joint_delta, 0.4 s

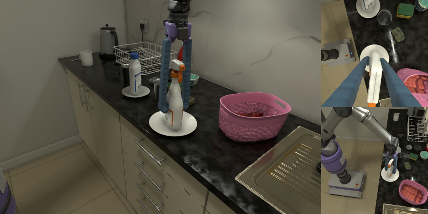R joints 11 38 97 0 44 -81, 740 -139 950, 0 0 -100, 94 -34 0, 55. Torso joints 195. Camera 231 -682 1359, 55 68 -49, 78 -62 2

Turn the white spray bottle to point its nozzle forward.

R500489494500516500490
